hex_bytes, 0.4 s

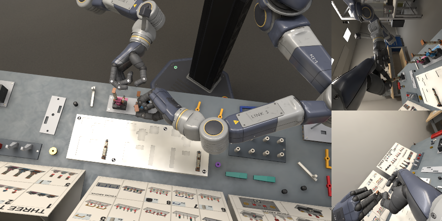R -74 735 340, 29 17 -94, -96 2 -29, 8, tips 18 31 106, 18 63 108, 6 43 74, -10 41 66, -22 39 60. L -55 755 289, -82 58 -4, 20 22 -96, 1, tips 15 -34 124, 16 -56 126, 7 -45 63, -10 -42 56, -22 -42 51. Base. Camera 1006, 2 93 36, 100 -2 0

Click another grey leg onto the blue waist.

800800800800800800EA5800800800800800800800800800800800800800800800A5F82B9AC88C846AE0FFF800800800800800800800800800800800800800800800800800800
